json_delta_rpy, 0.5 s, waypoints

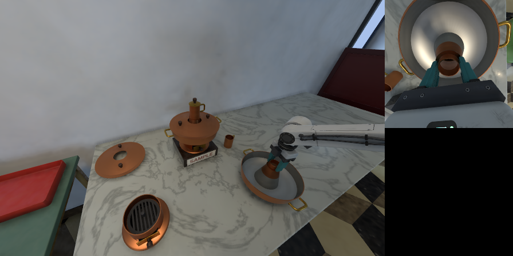R 755 -358 146, 0 0 -100, -98 18 0, 49. Base. Camera 524 164 664, 75 -29 -60, -35 -93 0

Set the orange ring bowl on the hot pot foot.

{"arm": {"position": {"x": -0.6, "y": 37.1, "z": 58.0}, "rotation": {"roll": -0.1, "pitch": -0.2, "yaw": 2.4}, "grip": 0.42}, "base": {"forward": -0.1, "left": -0.3, "turn_left": 0.0}}
